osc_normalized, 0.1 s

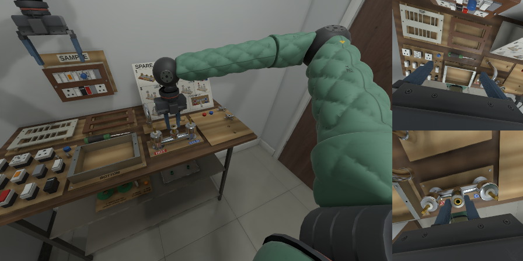R 614 -134 947, 0 0 -100, 1 -100 0, 31. L 828 186 1176, 0 0 -100, 0 -100 0, 110. Base. Head -23 38. Camera 142 -34 1294, 72 -31 -62, -39 -92 0

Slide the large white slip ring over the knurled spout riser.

[-0.002, -0.002, -0.045, 0.000, 0.000, 0.000, 0.50, -0.003, 0.000, 0.002, 0.000, 0.000, 0.000, -1.00, 0.000, 0.000, 0.000, 0.000, 0.000]
